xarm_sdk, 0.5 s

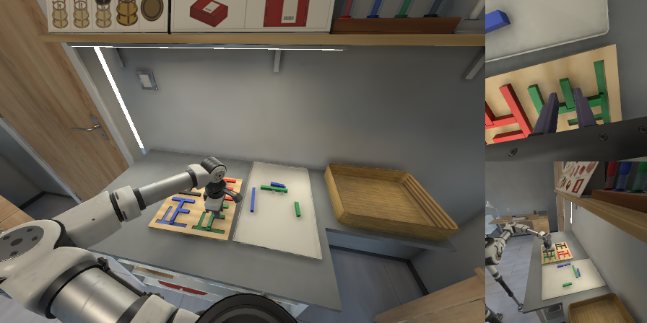R 628 116 48, 1 0 -100, -99 15 -1, 24. Base. Head 3 38. Camera 256 5 598, 79 4 -62, 5 -100 0
arm.set_servo_cartesian([628.2, 115.8, 48.0, -179.6, 0.2, -98.3])
arm.set_gripper_position(187)
base.move(0.0, 0.0, 0.0)
head.move(3.0, 38.0)

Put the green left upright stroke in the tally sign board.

arm.set_servo_cartesian([648.0, 9.9, 60.6, -179.6, 0.2, -126.2])
base.move(0.1, 0.0, 0.0)
